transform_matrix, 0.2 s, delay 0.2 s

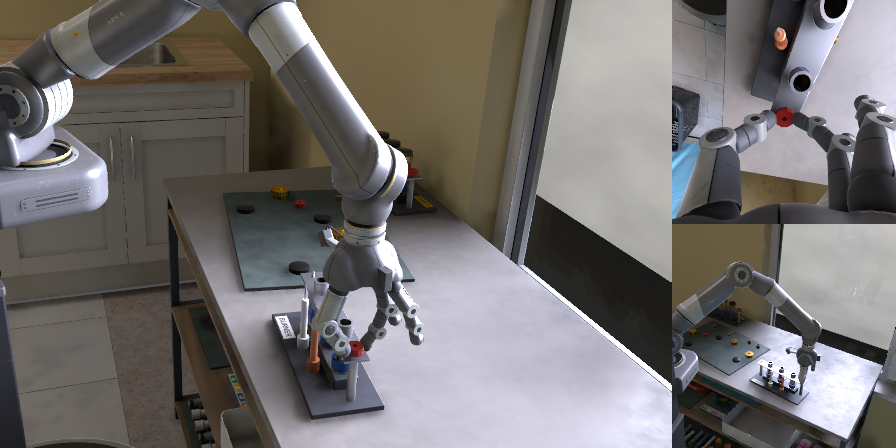R 352 -546 123, 0 0 -100, 100 -7 0, 21, tips 0 -23 175, 30 100 175, 0 21 178, -30 97 175. Base. Camera -284 -1272 759, 57 71 -42, 80 -60 6
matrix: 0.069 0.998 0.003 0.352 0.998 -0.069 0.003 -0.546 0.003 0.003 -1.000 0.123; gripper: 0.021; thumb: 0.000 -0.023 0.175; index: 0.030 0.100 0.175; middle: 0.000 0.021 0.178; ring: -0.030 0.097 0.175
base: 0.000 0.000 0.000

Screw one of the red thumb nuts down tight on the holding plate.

matrix: 0.403 0.915 0.002 0.352 0.915 -0.403 0.000 -0.546 0.001 0.002 -1.000 0.124; gripper: 0.006; thumb: 0.000 -0.002 0.166; index: 0.030 0.099 0.175; middle: 0.000 -0.014 0.160; ring: -0.030 0.094 0.176
